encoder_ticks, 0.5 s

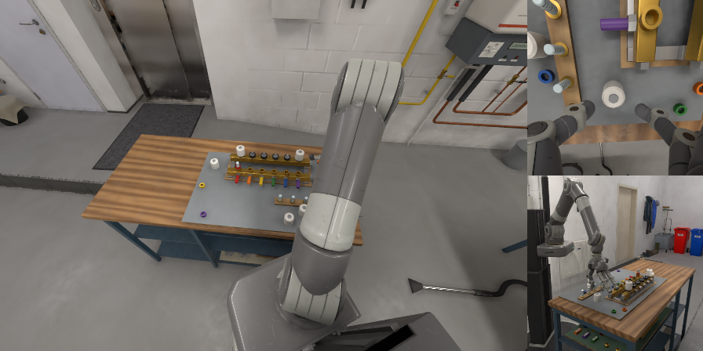R joints 39 36 -5 107 -4 42 -27, 450 -369 109, 3 -1 -100, 84 -55 3, 57, tips 0 -41 175, 30 125 157, 0 39 178, -30 122 160. Torso joints 837. Base. Head -22 51. Camera 10 127 861, 59 -24 -77, -38 -92 0
2496,2456,1985,3264,2004,2521,1743,57,0,-41,175,30,125,157,0,39,178,-30,122,160,837,0,0,2048,1794,2625

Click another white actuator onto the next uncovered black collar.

2497,2472,1986,3267,2010,2500,1747,57,0,-41,175,30,125,157,0,38,178,-30,126,156,837,0,0,2048,1794,2625
